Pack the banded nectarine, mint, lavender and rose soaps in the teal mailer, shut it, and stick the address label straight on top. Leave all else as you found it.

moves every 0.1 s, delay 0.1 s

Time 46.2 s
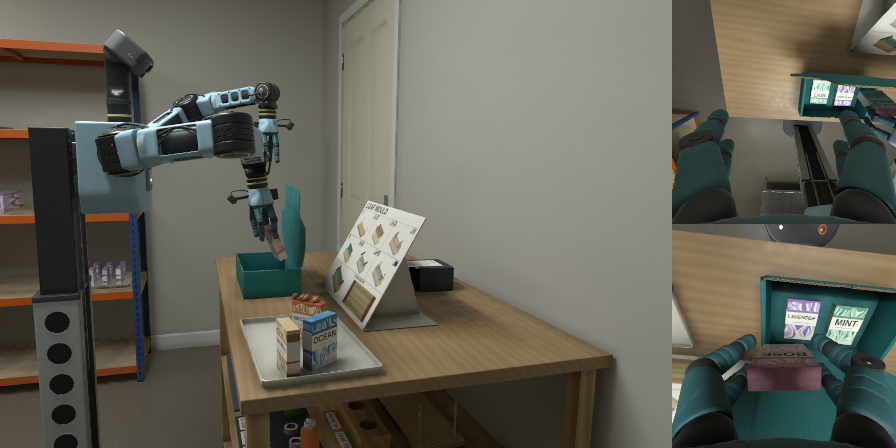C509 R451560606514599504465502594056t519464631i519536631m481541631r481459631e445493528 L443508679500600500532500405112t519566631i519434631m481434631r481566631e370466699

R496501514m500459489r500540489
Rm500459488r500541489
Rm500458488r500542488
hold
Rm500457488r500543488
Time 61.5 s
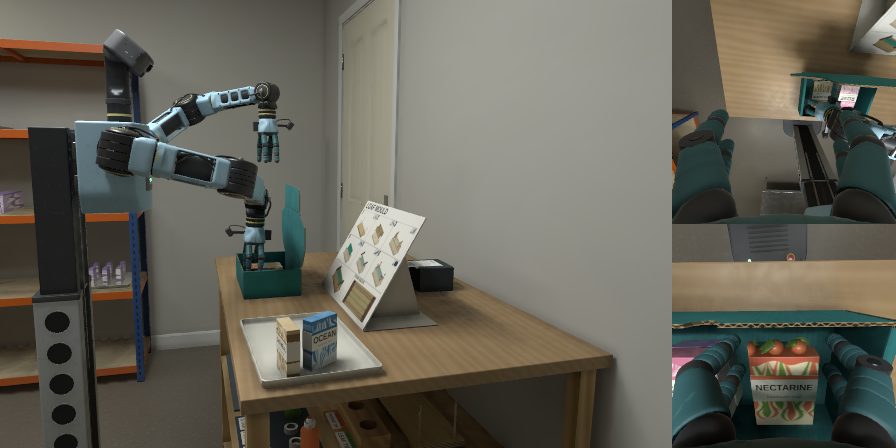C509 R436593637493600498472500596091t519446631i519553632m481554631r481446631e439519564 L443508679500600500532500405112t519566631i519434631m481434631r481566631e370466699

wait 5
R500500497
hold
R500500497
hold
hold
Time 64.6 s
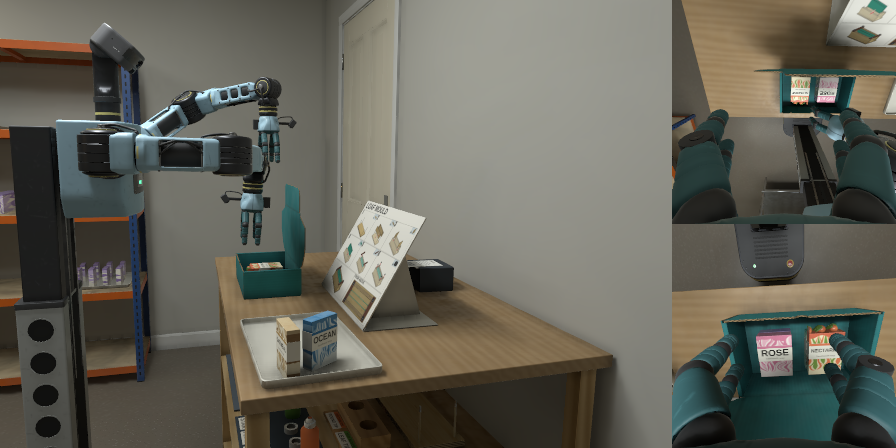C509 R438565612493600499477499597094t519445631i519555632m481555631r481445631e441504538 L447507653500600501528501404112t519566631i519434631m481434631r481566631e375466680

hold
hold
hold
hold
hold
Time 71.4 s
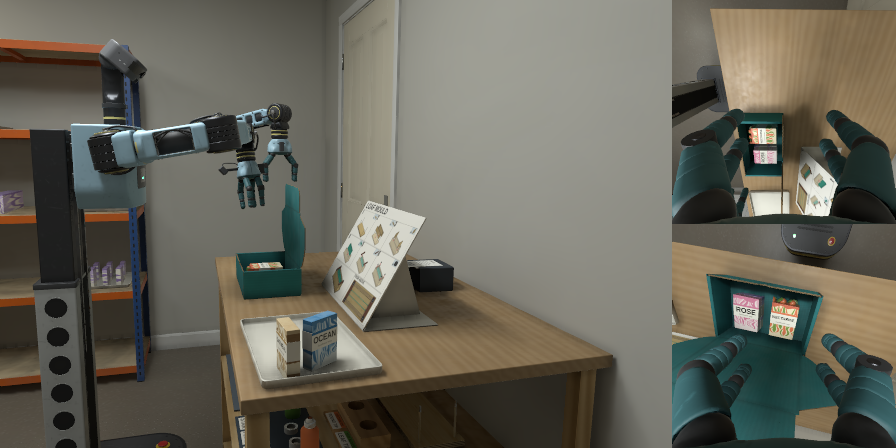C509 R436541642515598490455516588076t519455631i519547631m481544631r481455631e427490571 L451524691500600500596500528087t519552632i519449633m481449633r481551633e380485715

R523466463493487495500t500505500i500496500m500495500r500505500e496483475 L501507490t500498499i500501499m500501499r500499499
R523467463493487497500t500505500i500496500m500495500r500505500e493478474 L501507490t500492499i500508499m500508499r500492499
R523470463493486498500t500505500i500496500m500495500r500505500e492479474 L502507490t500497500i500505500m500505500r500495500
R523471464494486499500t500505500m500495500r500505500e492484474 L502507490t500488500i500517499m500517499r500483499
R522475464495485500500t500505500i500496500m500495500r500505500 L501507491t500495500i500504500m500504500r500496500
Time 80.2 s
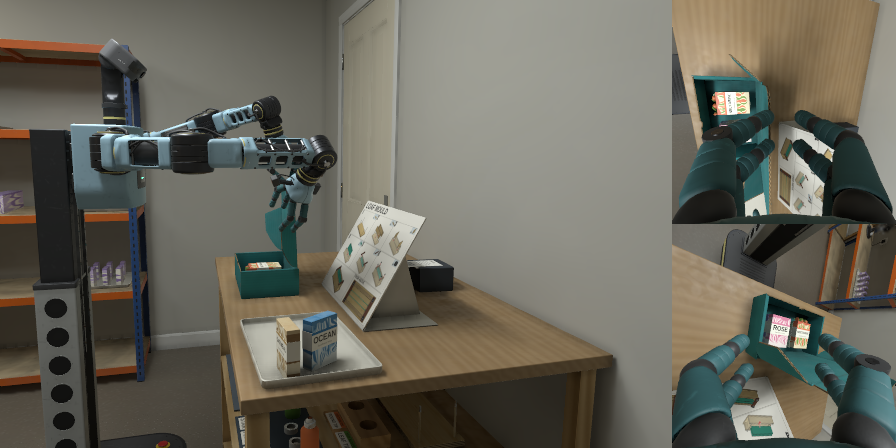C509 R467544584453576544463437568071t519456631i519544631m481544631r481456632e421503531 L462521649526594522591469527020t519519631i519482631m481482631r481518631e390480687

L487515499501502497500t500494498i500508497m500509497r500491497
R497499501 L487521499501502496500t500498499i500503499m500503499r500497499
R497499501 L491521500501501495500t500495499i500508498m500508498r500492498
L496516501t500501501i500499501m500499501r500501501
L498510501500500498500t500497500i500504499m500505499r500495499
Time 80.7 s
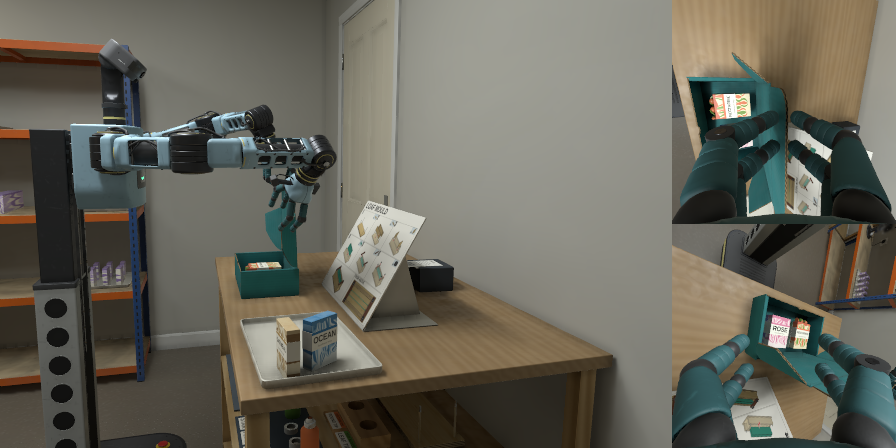C509 R466544584453576544463437568071t519456631i519544631m481544631r481456632e421503531 L459528649531592523590464525008t519513630i519488629m481489629r481511629e390481692

R498500500 L499505500500500499500t500502501i500497502m500498501r500502501
Lt500497499i500505499m500505499r500495499
L498500501500500499500t500492497i500511496m500511496r500489496
L497500501501500497500t500487494i500519491m500518491r500482491
R497499501 L495500501503500490500m500517491
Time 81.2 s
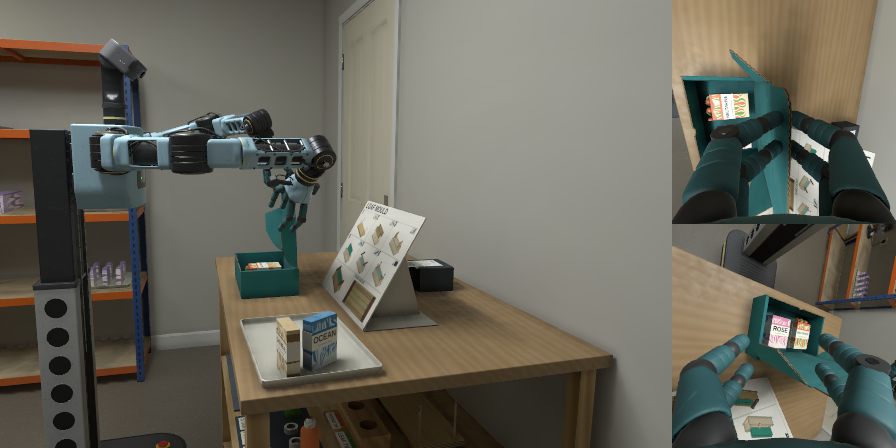C509 R466544584453576544463437568071t519456631i519544631m481544631r481456632e421503531 L459530648532592523589462525000t519510629i519493628m481492629r481508629e390482693

R496499501500501500500 L492502500505500481500t500491496i500512494r500484492
R495499500 L489504499507500474500e493490511
R494499500 L486507498508500471500e494490507
R495499501 L485512498508499470500e497492500
R496499502499500499500 L484518497507499470500i500510495m500515493r500483491
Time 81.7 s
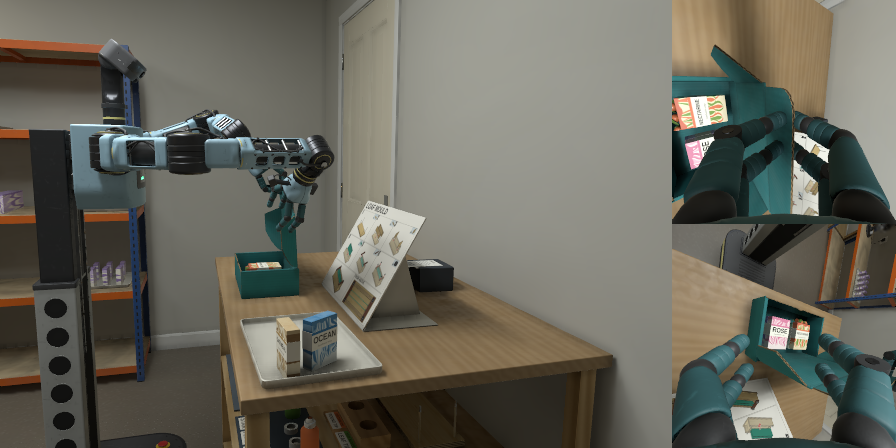C509 R465544583453576545463437569071t519456631i519544631m481544631r481456632e420503529 L456531648560574531572434519000t518511629i519496627m481493628r481508629e387479698

R500497508497494498500 L484525497507500472500t500489495i500508496m500514493
R503496516496488497500 L485531498507500474500i500506498m500512495r500482490
R504499525495483497500 L487535498506500476500i500508496m500512495r500482491
R503505530495484497500 L490535499506499478500
R499512530496489498500 L491533499505500479500t500490496i500511494m500512494
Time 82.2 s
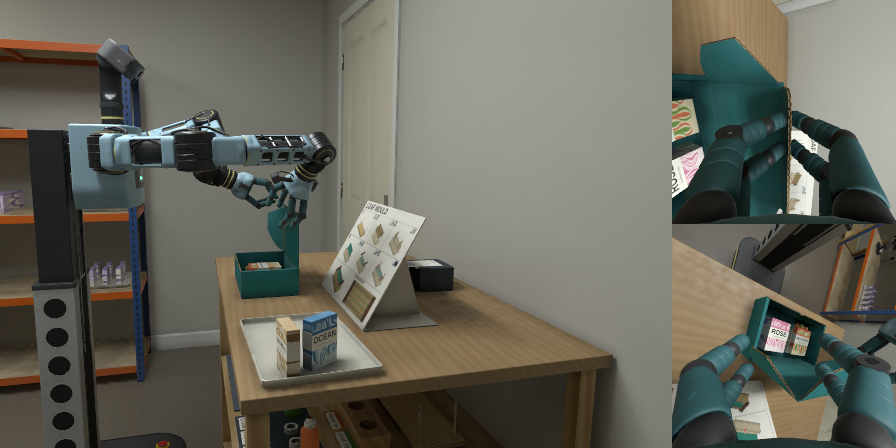C509 R465544589450580534452442565071t519456631i519544631m481544631r481456632e423502535 L450540646584540537539409511000t518510629i519497627m481496627r481510630e389480692

R495517527 L492530499505500481500
R493519522500499499500m500512500 L494527498504501484500t500491496i500514492m500512492
R494518518m500520501 L496522497504501487500t500493497i500511494m500511493r500482491
R496513513m500527501 L497513496t500495498i500509494m500509494r500484492
Rm500510500e502499503 L498505498501501499500t500497499i500507496m500507496r500489495
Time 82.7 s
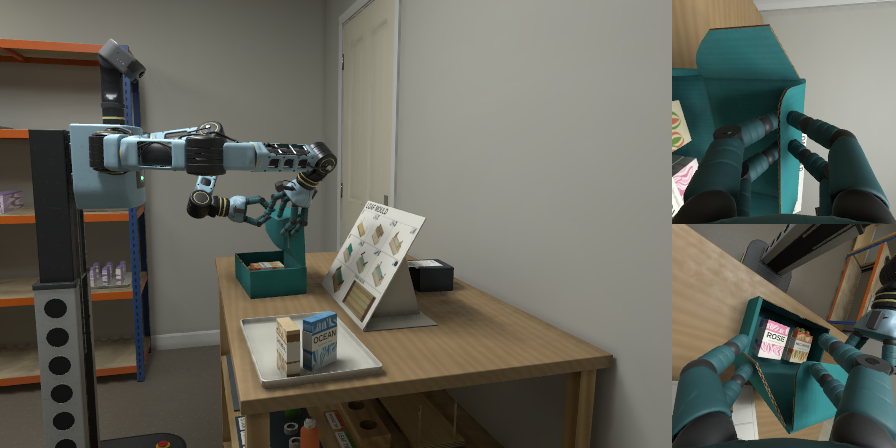C509 R464551598449581528446444563071t519456631i519544631m481542631r481455631e426504543 L448551646591514539513401505000t519509628i519494628m481495629r481511630e394491682

R499503501m500501500 L498499499499500504500t500499500i500503499m500503499r500496499e499495501
Rm500496500r500501499 L496496498499500506500t500502500i500499500m500499500r500502500
L490498497499500507500t500504500i500498500m500497500r500504500
L483501495499501508500t500501500i500500499m500500499r500501500
Rm500498500 L478501495499504511500t500501500i500499500m500498500r500501500e497487506
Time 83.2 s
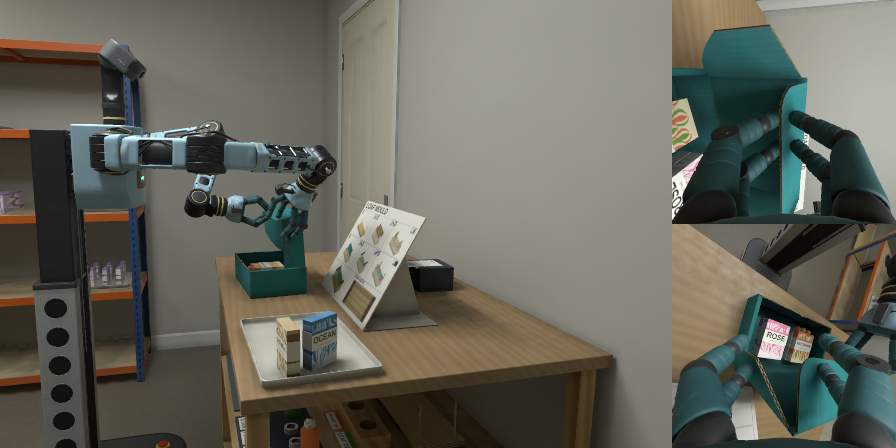C509 R464553598449581529447444563071t519456631i519544631m481546631r481456631e426504543 L446551645590519539518402506005t519513629i519492629m481493629r481515631e394490681

L477497496500508515500t500506501i500492501m500490501r500505500e493473509
L483489499502514518500t500512502i500487502m500486502r500510500e487462521
Rm500496501 L491482501503519521500t500508502i500489502r500506500e480458536
Rm500495501 L497477502503522522500t500508501i500488502m500488501r500508500
Rm500494501r500501501 L500476503503523523500t500505500i500491501
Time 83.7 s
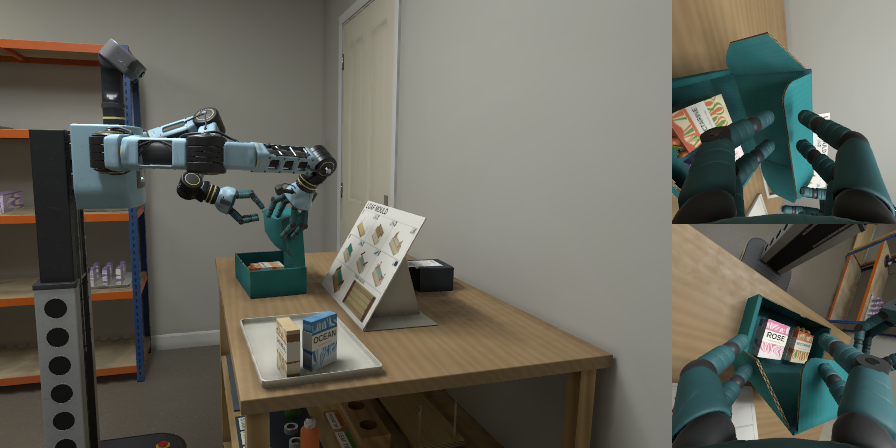C509 R464552598449581529447444563071t519456631i519544631m481547631r481456630e426504543 L439548643588541523543410498025t519522631i519481630m481481630r481523631e390479688

L501476503504523523500t500506500i500491500m500492500r500506500
Rm500494500 L503477504504523523500t500505500i500493500m500494500r500505500
Rm500494500 L509481509503523523500t500506500i500494500m500493500r500506500
Rm500493500 L516487515503523523500t500506500i500494500m500494500r500506500
L525493522503523523500t500506500i500494500m500494500r500506500
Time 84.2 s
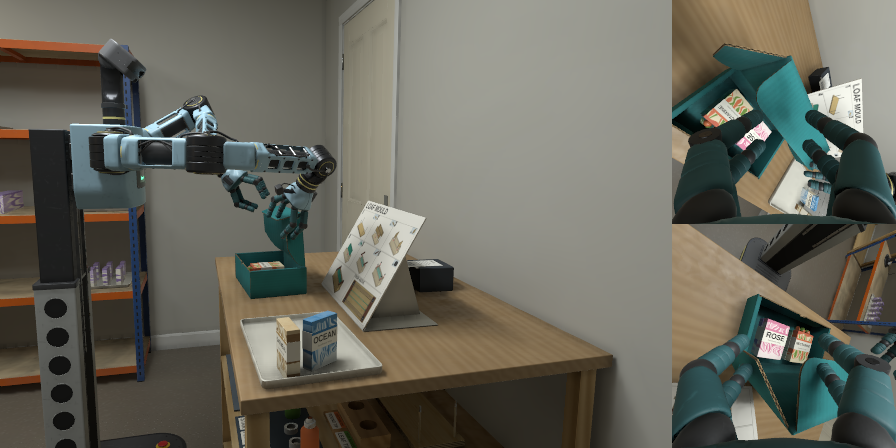C509 R464552598449581529447444563071t519456631i519544631m481546631r481455631e426504543 L440540645572570498567430474044t519531631i519470631m481470631r481530631e376467707

Rr500502500 L531497526503523522500t500505500i500494500m500494500r500506500
Rm500493500 L535499529502523522500t499505500i500494500m500494500r500506500
L536501529503523522500t499505500i500494500m500494500r500506500
L535503529503524522500t500506500i500494500m500494500r500506500
L534503528503524522500t500505500i500495500m500494500r500505500
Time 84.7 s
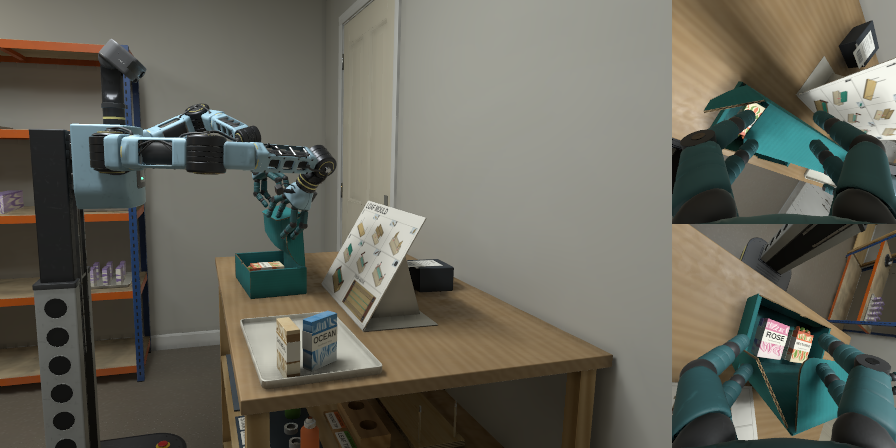C509 R464552598449581529446444563071t519456631i519544631m481545631r481456631e426504543 L454539657540590483573457447061t518539631i519462631m481462631r481538631e374472716

L531503527503523521500t500505500i500495500m500494500r500505500
L528502523502520519500t500504500i500495500r500504500
L519501516502514513500
Rm500493501 L511500509501509508500i500498500
L504500505
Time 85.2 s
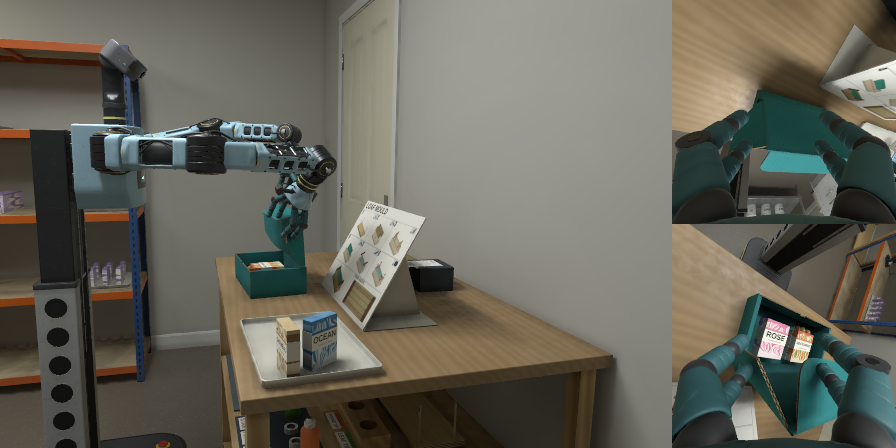C509 R464552598449581529446444563071t519456631i519544631m481545631r481456631e426504543 L466541667506597478564479426073t519545631i519455631m481456631r481544631e388486703

hold
hold
Rm500493500
hold
R500500501m500493500 L498502500
R504500503500497500500 L495515501500497500500
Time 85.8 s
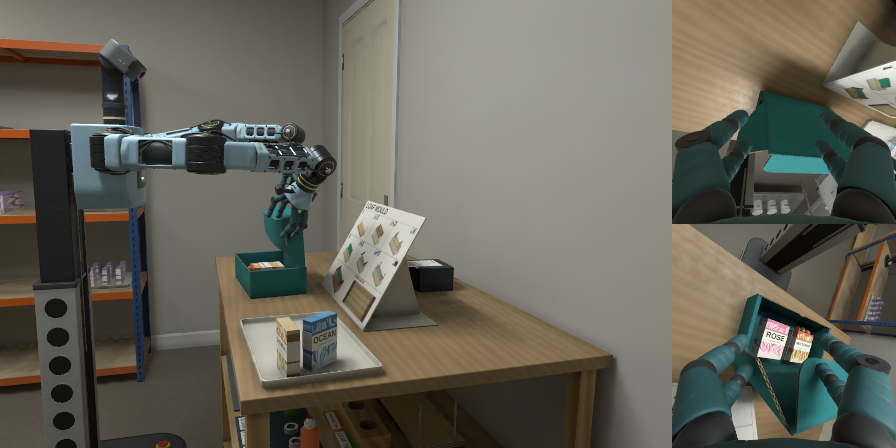C509 R464552598449581529446444563071t519456631i519544631m481544631r481456631e426504543 L467541667504598478562480424074t519545631i519455631m481455631r481544631e390488699

R508500507500495500500 L493530502500495500500
R511500509499494500500 L489540502500493500500
R510501510 L486540500500494500500
R503501508498499499500 L481530495500496500500
R494502507498502499500 L480517490499498499500
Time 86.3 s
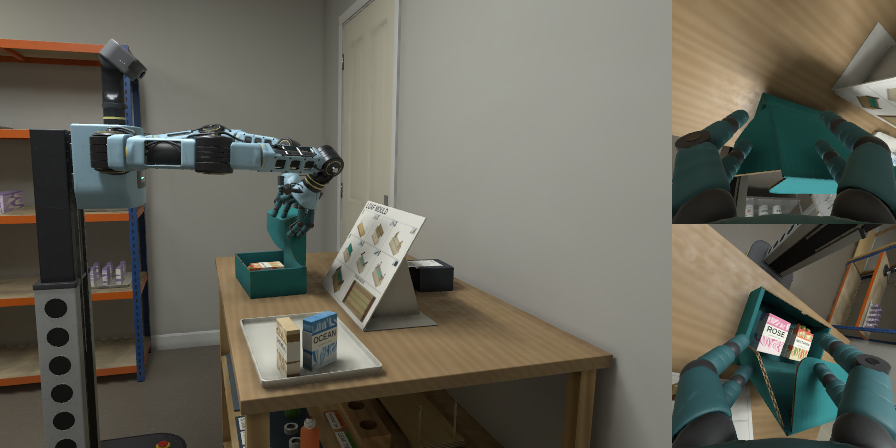C509 R468552601447581526443443560071t519456631i519544631m481541631r481456631e428504551 L463554667506598479568481429074t519545631i519455631m481455631r481544631e388491704

R487502507498504499500m500497500r500501500 L483507486498499499500
R483503509498506499500m500499500 L488502484497499499500e498497502
R483503510497507499500m500500499 L491502483497499500500r500501500
R483504510497506499500m500501500 L493502483497499500500
R481506508497504497500m500502500 L491503483498499498500m500502501
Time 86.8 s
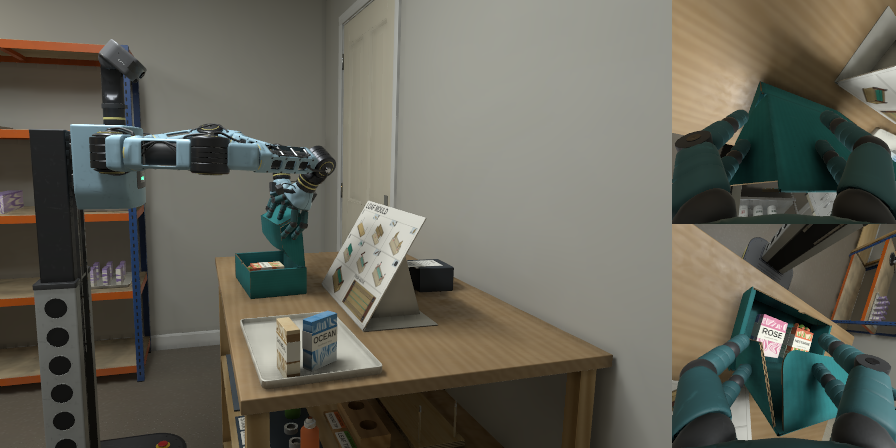C509 R463553604450582527446447565071t519456631i519544631m481540631r481454631e427504547 L458558661507597477569478431074t519545631i519455631m481453631r481545631e386490708

R478509505497501493500 L487504484500500496500m500503501
R473515500497497487500m500502501r500504500 L481507486504500493500m500505501
R470521495498494481500 L477510488508500491500m500506501
R470526492499493477500m500501501r500505500 L475514489510499490500m500507500
R471529492501493476500r500506500 L475516491510497490500m500507500
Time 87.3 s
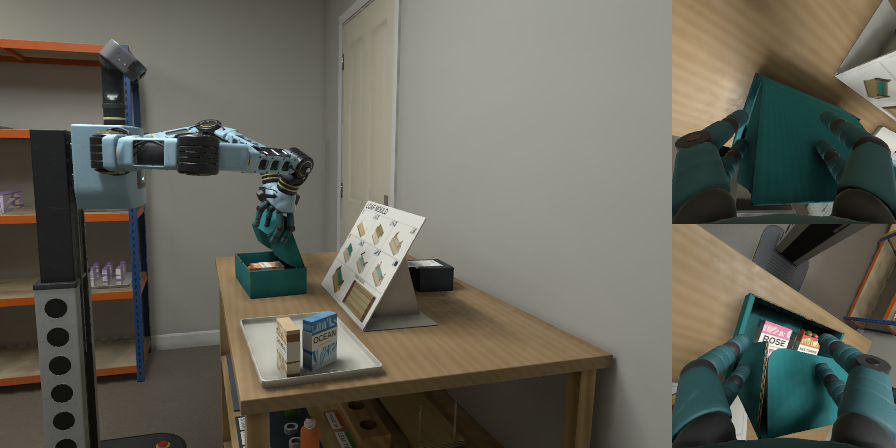C509 R453560604465591523437459566071t519456631i519544631m481544631r481453631e423504535 L451561655516597481568476431074t519545631i519455631m481452631r481546631e384487710

R474531493501494476500m500499500r500507500 L477518492507497492500m500507500
R478530494502495478500 L480519494504497494500m500507500
R484523497502497483500r500507501e487502483 L486515496502497496500r500499500
R490514499501498490500r500508501 L491510499m500507500
R495506501500499495500m500497500 L496505500r500498500
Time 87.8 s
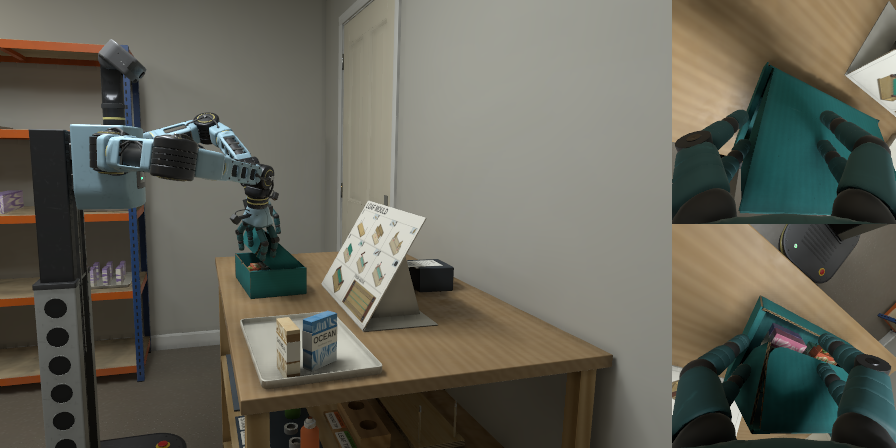C509 R445572601495597524422481560071t519456631i519544631m481546631r481454631e414506521 L444568652527596490568474432074t519545631i519455631m481454631r481546631e383481709

hold
Rm500497500r500509500 Lr500497500
Lm500506501r500497501
Lr500496501
hold
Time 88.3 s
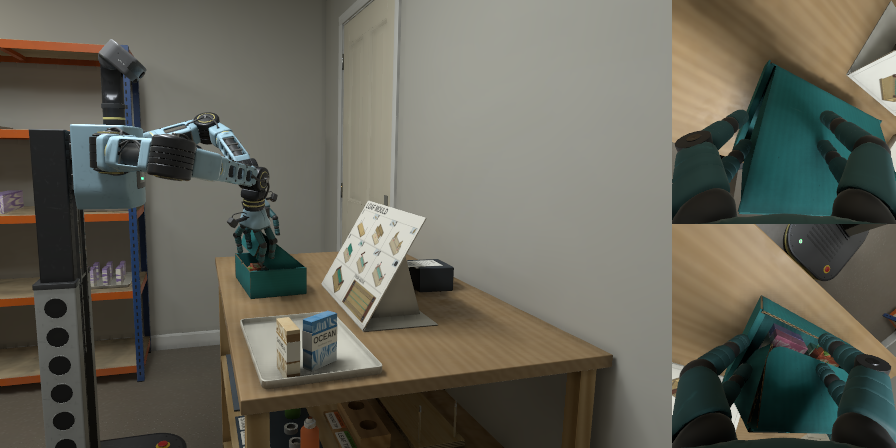C509 R444573601497597524421483559071t519456631i519544631m481545631r481455631e413505520 L443569652527596491568474432074t519545631i519455631m481455631r481547631e383481709

Rm500497501
hold
R500502500500500498500r500508501 L499502501501501500500r500495500
R500509497501498493500 L499505502502502501500
R500515495501497488500r500508500 L499509502502505502500m500506500r500495501
R499519495501496484500 L499511500503508502500
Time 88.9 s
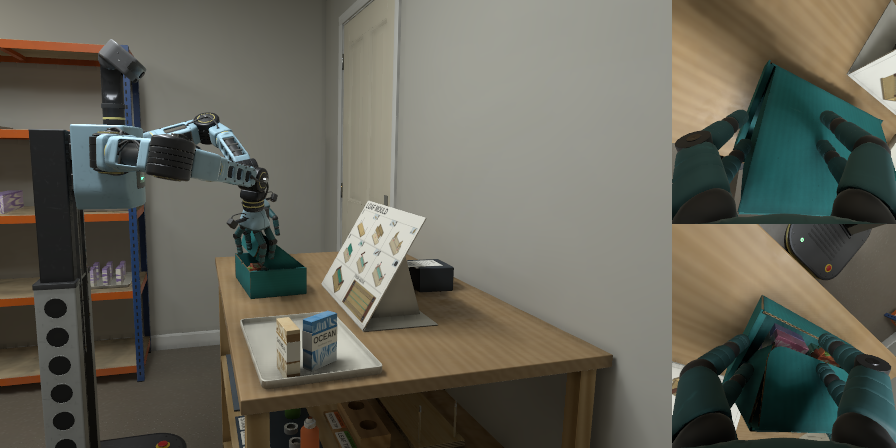C509 R444574600499597524420485559071t519456631i519544631m481546631r481457631e413506519 L443570652527596491568475431074t519545631i519455631m481455632r481546631e384482708

R499518494501494483500m500494500r500504500 L498512499506511504500
R499515493502492486500r500503500 L498512499511514507500
R497507489502492490500m500493500r500502500 L497512499514515509500m500504499
R491497484502494495500m500493500r500501500 L497512498514514508500m500502499r500495500
R490487482r500501500 L497511498512513507500m500497500
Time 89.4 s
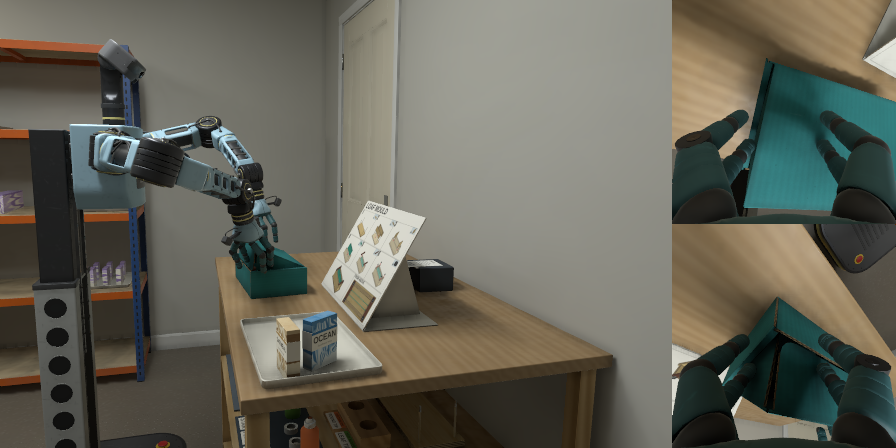C509 R444581597517594528414501550071t519456631i519544631m481546631r481460631e407508513 L443574652518598497557487419074t519545631i519455631m481460631r481546631e387485704

R492478483r500497500 L497511498511512505500m500495500
R496476487m500502500r500496500 L496510498509511504500
R499478490m500504500 L496510498507508503500m500497500r500495500
R501483493r500497500 L497509499505505502500
R502488494 L498508500
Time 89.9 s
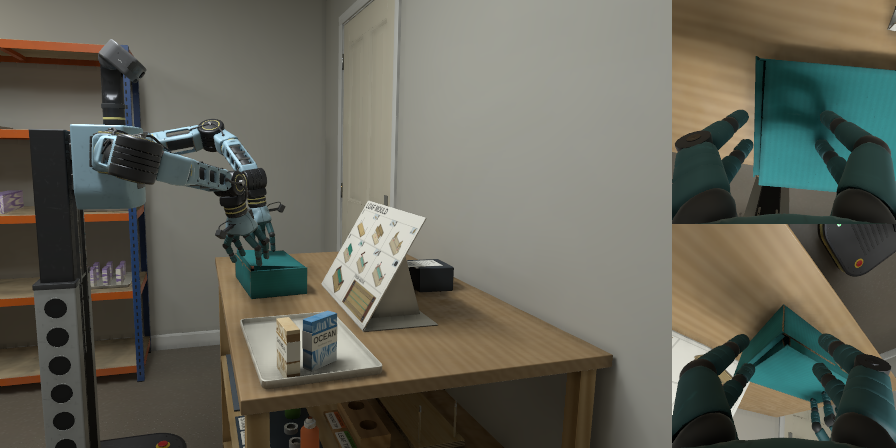C509 R442573590518594530412502548071t519456631i519544631m481542631r481458631e399506507 L442579651511599509542504410074t519545631i519455631m481456631r481544631e391488697

R501492497 L498506501r500498500
hold
Lr500499501
hold
Lr500499501
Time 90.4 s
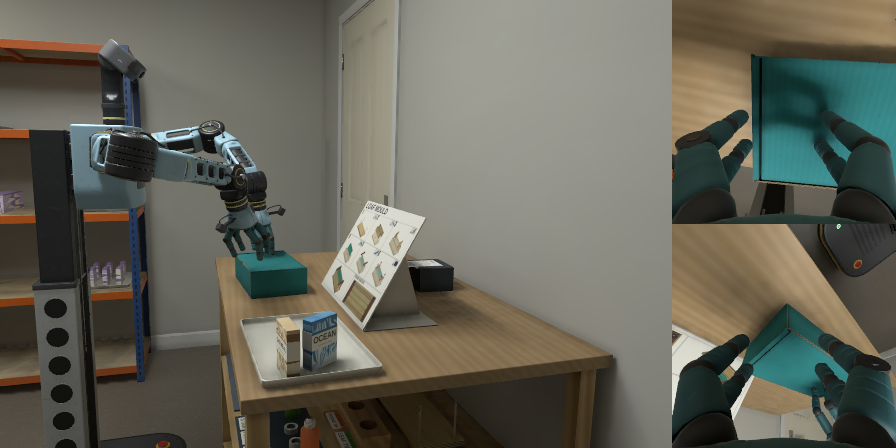C509 R443570588518594529412502548071t519456631i519544631m481544631r481456631e397505506 L442581651510599511541506409074t519545631i519455631m481456631r481543631e391489695

R499499500
Lr500499500
L498493501r500500501
L498477501r500501500e497486500
L499463501
L499457501
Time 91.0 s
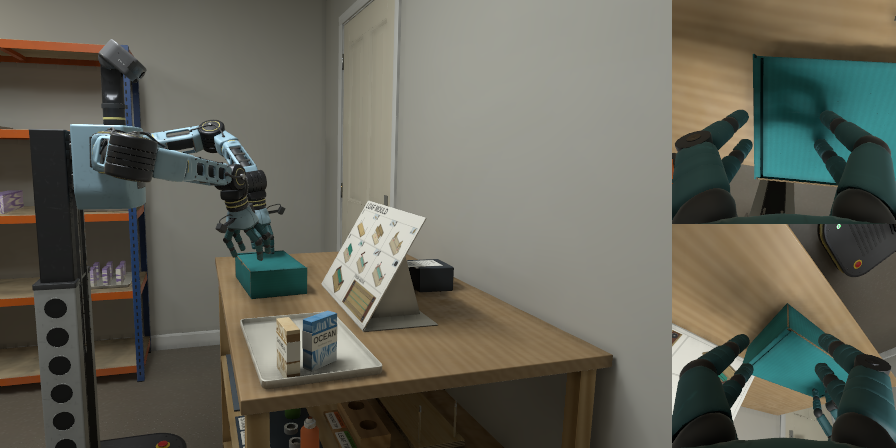C509 R443570588518594529412502548071t519456631i519544631m481544631r481456631e397505506 L442578651510599511541506409074t519545631i519455631m481456631r481544632e391488695

L498465500
L499479500
Lr500501500
hold
hold
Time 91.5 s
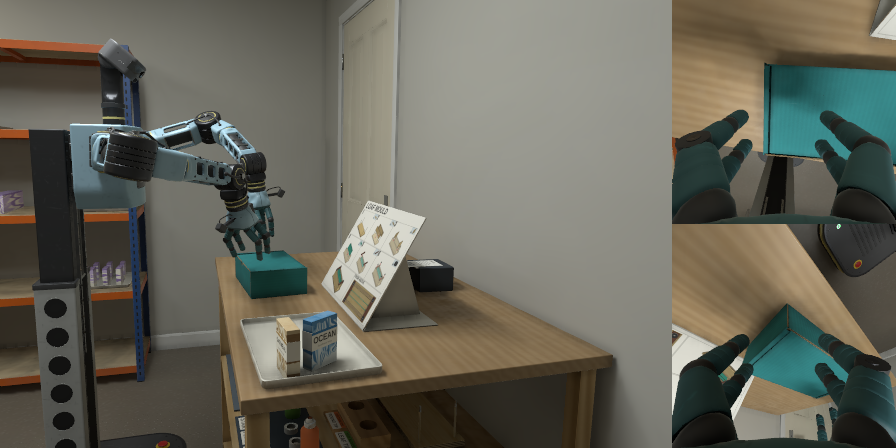C509 R443570588518594529412502548071t519456631i519544631m481544631r481456631e397505506 L442566651510599511541506409074t519545631i519455631m481456631r481544631e388481697

hold
L498499501 B500500499
B500500494
B500501486
B501502477
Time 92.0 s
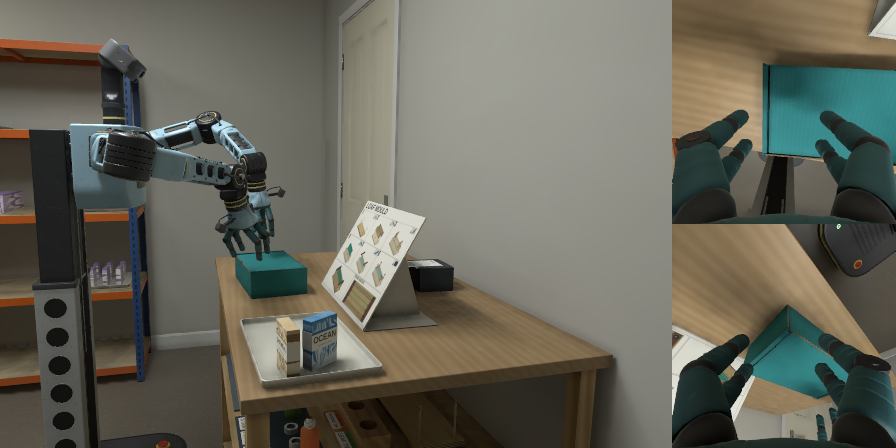C509 R443570587518594529413502549071t519456631i519544631m481544631r481456631e397505505 L442565650510599511540506408074t519545631i519455631m481456631r481545631e389481696

B501502469
B501503462
B501503455
B502504448
B502504441
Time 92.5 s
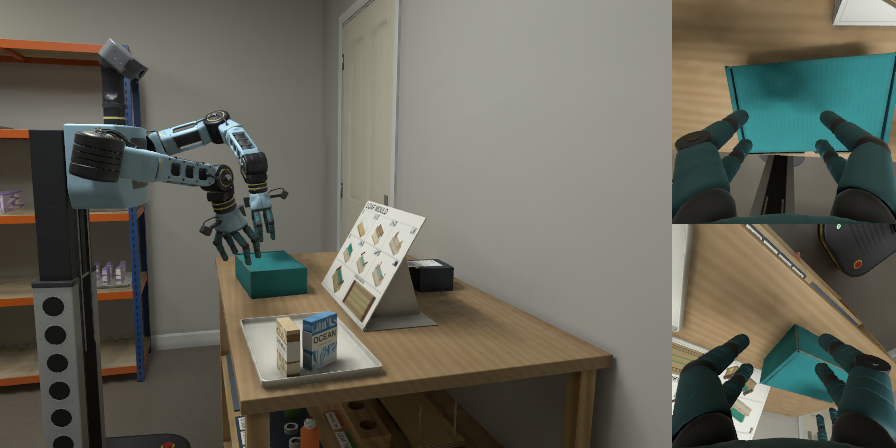C509 R438570573522594526420502560071t519456631i519544631m481544631r481456631e383505499 L446565635512599510527506404074t519545631i519455631m481456631r481545631e398481690

B502504436
B502504431
B502505426
B502506422
B502506419
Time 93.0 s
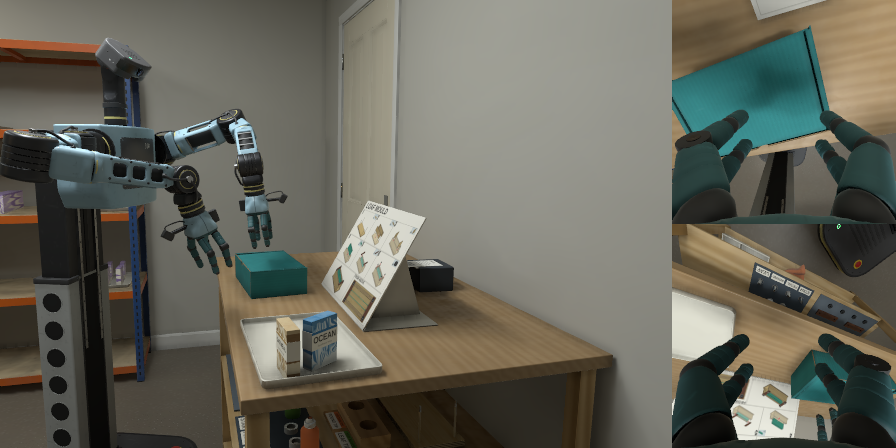C509 R425570549528594520438502578071t519456631i519544631m481544631r481456631e354505491 L448566607514599507502507400074t519545631i519455631m481456631r481545631e415481673

B503506416
B503505415
B503505414
B502506414
B502506415
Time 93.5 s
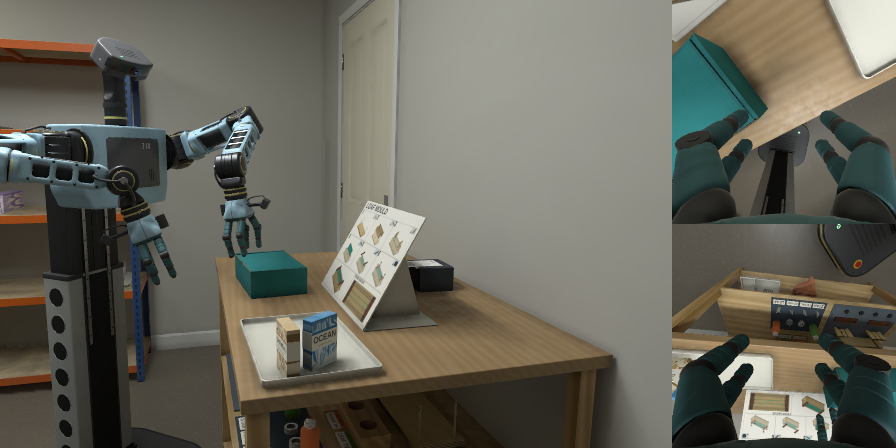C509 R401570526533594511465502594071t519456631i519544631m481544631r481456631e316505492 L440566574515599502472507404074t519545631i519455631m481456631r481545631e429481647

B502506417
B503505419
B503505422
B502505426
B502505430
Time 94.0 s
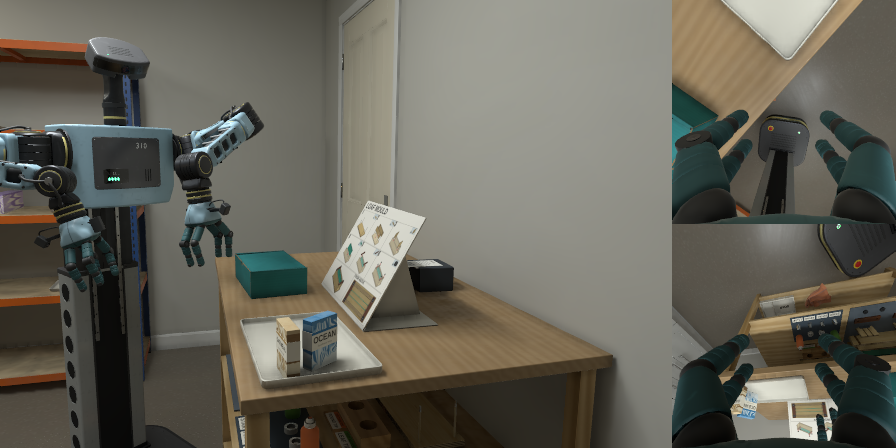C509 R372570511535594500494502600071t519456631i519544631m481544631r481456631e280505504 L424565545515599498445506417074t519545631i519455631m481456631r481545631e434481618

B502505435
B502504441
B501504447
B501503454
B501503461
